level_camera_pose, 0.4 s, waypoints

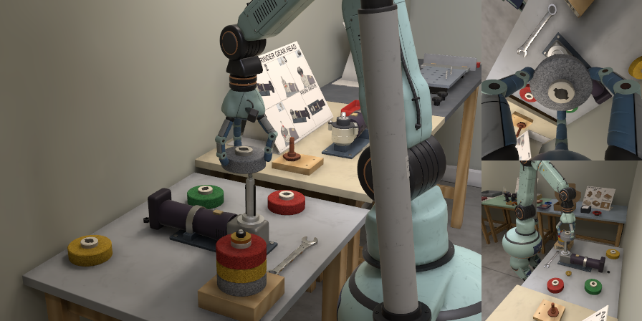R -3 509 1357, -1 100 0, -96 -1 30, 92, tips 0 -55 147, 47 27 147, -46 26 147. Base. Camera 747, -1 36 93, 100 2 0
R499627589499600500404499530092t500500500i500500500m500500500 B500500500

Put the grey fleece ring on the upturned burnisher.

R503634586499600500404499530078t500523498i469485494m530483493
